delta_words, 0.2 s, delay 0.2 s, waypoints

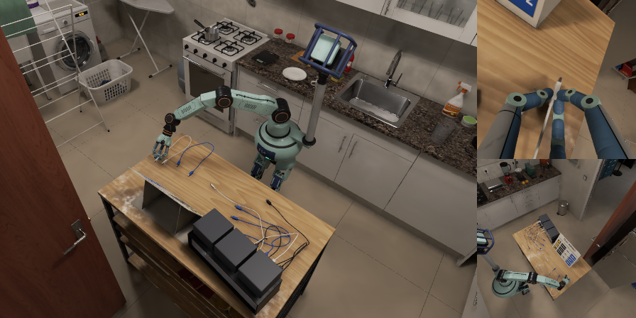R -404 1531 1452, -35 75 -57, -84 2 54, 4, tips 0 -14 146, 7 5 145, -3 6 143. Base. Camera 1574, 4 72 69, 100 -6 0

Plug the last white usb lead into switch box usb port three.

R up 9 tipaway 0 close 1t500517490i481488486m512489490 B500499500
